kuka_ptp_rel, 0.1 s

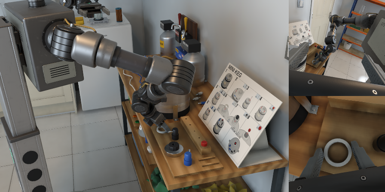R joints 69 37 -123 117 -24 -63 -47, 456 -214 31, 56 7 -83, 11 -99 0, 58. L joints 30 53 10 128 -64 45 -96, 376 230 487, -4 -99 -11, -100 3 7, 110. Torso joints 794. Camera -233 -1286 833, 44 78 -45, 86 -51 -5

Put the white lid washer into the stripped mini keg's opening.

R: PTP_REL {A1 -0.02, A2 -0.01, A3 0.00, A4 -0.05, A5 0.03, A6 0.04, A7 -0.02}
R: GRIP(52.1)
